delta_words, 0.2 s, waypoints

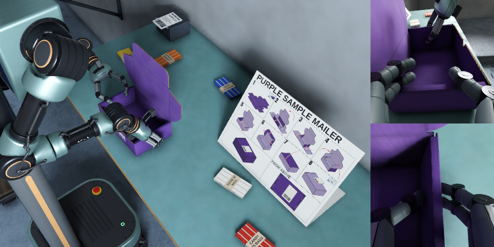R -112 1113 869, 41 85 34, 63 0 -78, 17, tips 0 -19 144, 12 15 145, -12 15 144. L -255 1063 1023, 60 33 -73, -79 14 -59, 49, tips 0 34 146, 12 -33 146, -12 -33 146. Base. Camera 1150, 0 77 64, 100 0 0

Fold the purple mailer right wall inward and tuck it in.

R right 1 down 2 near 1 tipaway 0 close 17t500525488i500480491m500480491 L down 6 tipaway 1 open 1t500501500i500500500m500500500 B500500500
